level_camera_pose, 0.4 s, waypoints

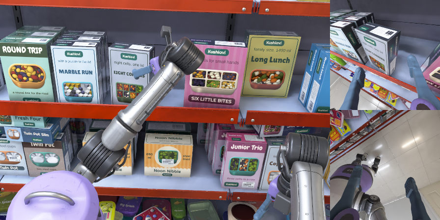R 276 561 500, 0 100 0, 69 0 -72, 100. L -25 349 909, -39 46 80, 84 -16 51, 99. Camera 1944, 1 47 88, 100 -3 0
R569640375500600500569500428100 L494587477461546580584484551099

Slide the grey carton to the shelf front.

L497586476466546582586480546099
